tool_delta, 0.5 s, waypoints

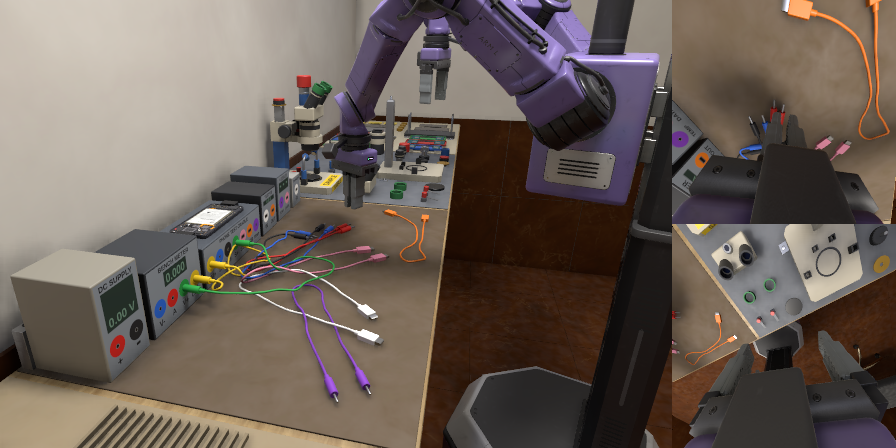R 258 152 1294, 0 100 0, 54 0 84, 94. L 39 345 1002, 0 100 0, 68 0 -73, 10. Base. Camera 412, 0 37 93, 100 0 0

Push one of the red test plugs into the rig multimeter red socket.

R500500500 L513501554500500500500 B500500500
